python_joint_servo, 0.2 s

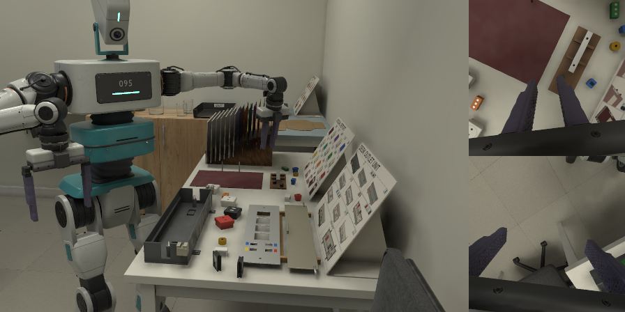R joints 45 69 -42 124 -100 102 -132, 360 -322 158, 0 0 -100, 0 100 0, 128. L joints 88 93 -89 101 87 -102 -8, 296 551 180, -22 8 -97, 27 96 2, 32. Torso joints 391. Base. Camera 1400 -689 579, -70 67 -26, 69 73 1
right.servo_j([0.779, 1.208, -0.737, 2.167, -1.741, 1.772, -2.311])
right.gripper.move(0.128)
left.servo_j([1.528, 1.625, -1.545, 1.765, 1.520, -1.785, -0.133])
left.gripper.move(0.032)
torso.move(0.391)
base.move(0.000, 0.000, 0.000)

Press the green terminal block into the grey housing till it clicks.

right.servo_j([0.780, 1.207, -0.737, 2.167, -1.742, 1.774, -2.311])
left.servo_j([1.486, 1.668, -1.560, 1.663, 1.471, -1.731, -0.303])
